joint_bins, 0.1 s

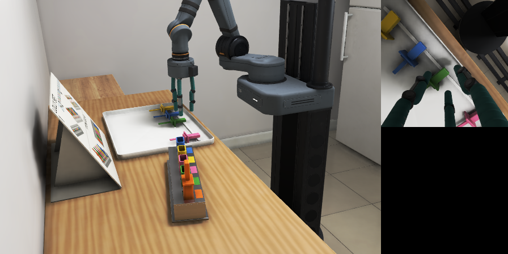R joints 57 -72 12 139 -11 35 -84, 377 -81 65, 0 -2 -100, -100 -3 0, 57. Torso joints 695. Base. Camera 770 1317 568, -27 -89 -37, -95 30 -4

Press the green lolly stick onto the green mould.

129 128 128 128 129 127 127 113 128 128 128 128
